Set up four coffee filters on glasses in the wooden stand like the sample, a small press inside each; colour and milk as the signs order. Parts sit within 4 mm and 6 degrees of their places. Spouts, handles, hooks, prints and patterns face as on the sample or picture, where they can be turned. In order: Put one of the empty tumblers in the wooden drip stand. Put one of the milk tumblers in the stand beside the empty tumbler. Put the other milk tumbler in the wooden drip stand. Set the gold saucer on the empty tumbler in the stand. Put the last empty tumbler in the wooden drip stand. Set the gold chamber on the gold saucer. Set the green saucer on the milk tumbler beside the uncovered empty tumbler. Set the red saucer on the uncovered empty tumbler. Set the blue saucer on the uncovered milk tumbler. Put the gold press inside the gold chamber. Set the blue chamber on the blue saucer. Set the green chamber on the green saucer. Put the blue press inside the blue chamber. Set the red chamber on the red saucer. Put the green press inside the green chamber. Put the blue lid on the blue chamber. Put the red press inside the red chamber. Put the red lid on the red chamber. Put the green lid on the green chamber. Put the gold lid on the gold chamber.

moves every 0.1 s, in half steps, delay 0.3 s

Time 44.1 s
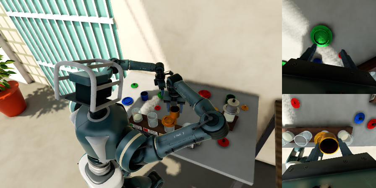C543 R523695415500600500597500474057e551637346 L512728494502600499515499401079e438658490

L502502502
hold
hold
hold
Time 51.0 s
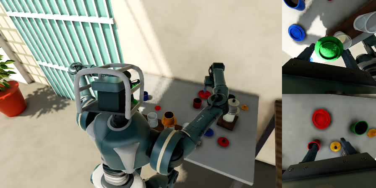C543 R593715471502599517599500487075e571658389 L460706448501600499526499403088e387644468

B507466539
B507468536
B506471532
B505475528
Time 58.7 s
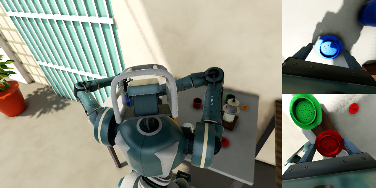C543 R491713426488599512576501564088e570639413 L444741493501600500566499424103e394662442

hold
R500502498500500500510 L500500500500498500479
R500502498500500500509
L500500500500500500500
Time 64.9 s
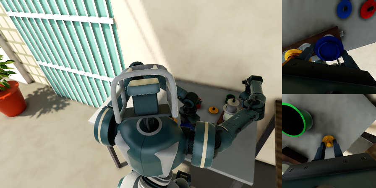C543 R647740454500600500595500531025e613671388 L542713400500600498549498413088e480634435

hold
hold
R500492500500500500496 L500492500
R500474498 L500480502
R489450498e508466488 L499466504e498494498
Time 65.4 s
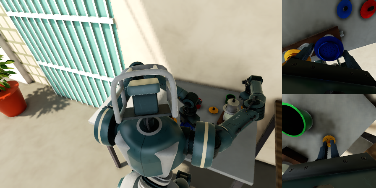C543 R647740454500600500595500531011e613671388 L542713400500600498549498413097e480634435

R476428500 L493458509e482478499
R455416500 L482460523498498500500
R434416495 L469470544500496500500
R420424494 L458482560500496500500
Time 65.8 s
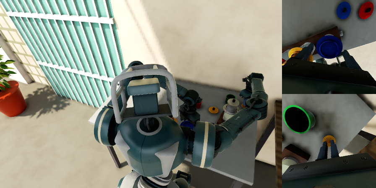C543 R647735453500600500595500531011e614668387 L542710400500600498549499413097e479633435

R410434493 L452490571500496500500
R403442493 L449496578500496500500
R401450489 L447500580500496502500
R398454485 L447504578500494502500
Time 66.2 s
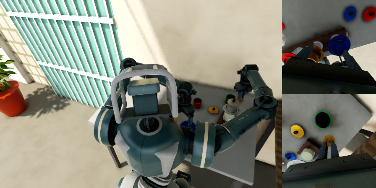C543 R634718453500600501595500531011e617658379 L537703408501600498551498414097e470629439

R398458483e497472492 L447506578
R395462480e494472499 L447508578502496500500
R395466478e492474501 L447508578502496500500
R394468476 L449510578500494500500
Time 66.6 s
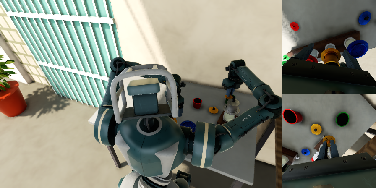C543 R611706450500600500595500531011e618653375 L525703427500600498554498416097e456631445

R394472474 L449512578500494500500
R394474472 L447514580
R395476468 L447516578502496500500
R396476463 L449516578500494500500
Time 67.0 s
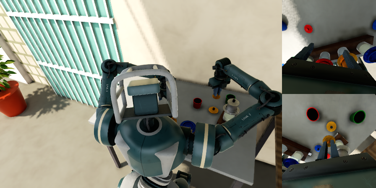C543 R589699446500600500595500531011e617647375 L514705443501600498557498418097e442634449

R398480461e477470520 L449516578500494502500e462514501
R397482459e474468523 L449520578500496502500
R397484457e468468528 L449520578502496500500
R397486455e465470531 L448524576502494500500
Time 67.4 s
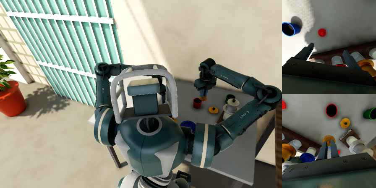C543 R568694439500600500595500531011e614643378 L503708460501600498560498420097e431639450

R398488453e461468531 L448524576
R400490448e457468532 L450528576500496500500
R401494446e451466533 L450530576500496500500
R406498447e447468532 L453536569502496500500
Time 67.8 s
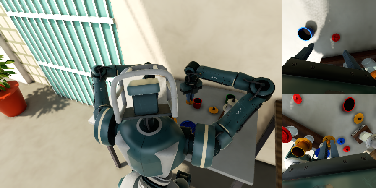C543 R546690430500600500595500531011e607636384 L492713476501600499563499422097e424643451

R412502448e444470530 L460536560502496500500
R429508454 L471534544
R449512466 L482530527
R472512480 L491520516
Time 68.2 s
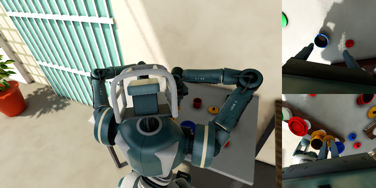C543 R526689419500600500595500531011e597629391 L482720491501600499565499424097e421649452

R489508494 L497510507500498500500
hold
hold
hold
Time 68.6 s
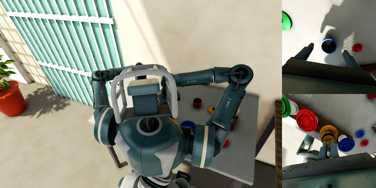C543 R516692413500600499595500531011e589625395 L479725497501600499565499424097e420653453

hold
R502516500498500500500 L498512498502500502476
R502532500 L498526498
R500546500 L498536498
R498546500 L500536500
